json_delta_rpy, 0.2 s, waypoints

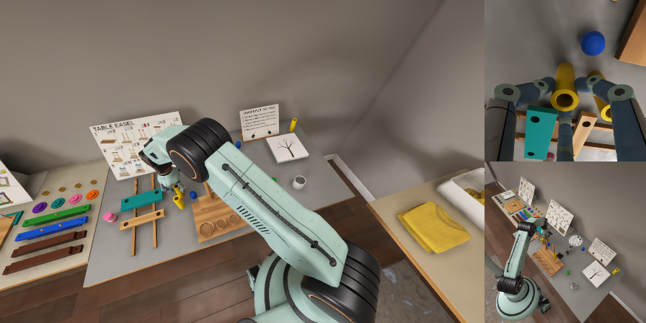R 491 379 863, 0 -1 -100, -97 25 0, 27, tips 0 -22 146, 18 11 146, -19 10 146. Base. Head -17 53. Camera 40 188 1562, 58 -18 -79, -30 -96 0

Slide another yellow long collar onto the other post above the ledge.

{"arm": {"position": {"x": 1.0, "y": -0.4, "z": 27.9}, "grip": 0.08, "thumb": {"thumb_x": 0.0, "thumb_y": 8.2, "thumb_z": -3.5}, "index": {"index_x": -10.0, "index_y": -5.5, "index_z": -4.9}, "middle": {"middle_x": 11.2, "middle_y": -6.4, "middle_z": -5.1}}, "base": {"forward": 0.1, "left": 0.1, "turn_left": 0.0}, "head": {"pan": 1.0, "tilt": 0.0}}
